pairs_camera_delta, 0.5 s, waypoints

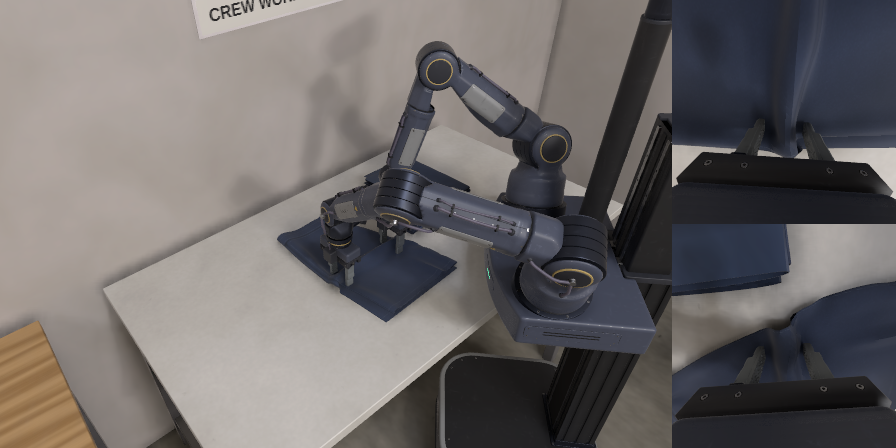R 161 57 1473, 4 79 62, 64 45 -62, 54. L 15 139 1381, 4 78 62, 65 45 -61, 54. Base. Camera 983, -5 -78 -62

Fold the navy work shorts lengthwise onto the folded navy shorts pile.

R: position x=+1 y=+2 z=+3 rotation rx=+0.0 ry=+0.1 rz=-0.1 grip=-5 | L: position x=+0 y=+4 z=+2 rotation rx=+0.0 ry=+0.0 rz=-0.1 grip=-5 | base forward=+0 left=+0 turn_left=+0.0
